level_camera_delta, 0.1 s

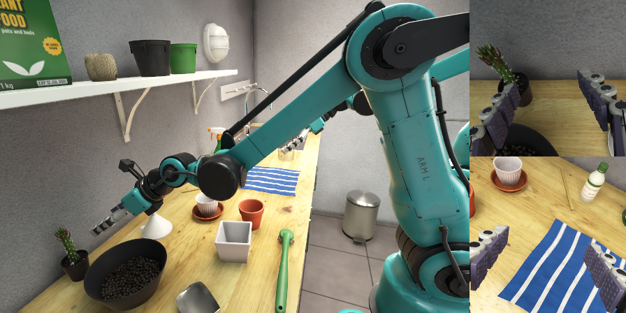R 160 284 805, -78 62 -4, -5 0 100, 89. L -336 347 483, -82 56 12, 14 -1 99, 70. Camera 470, -2 37 93, 100 5 0

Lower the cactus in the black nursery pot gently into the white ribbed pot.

R500500500 L491500465499491498500
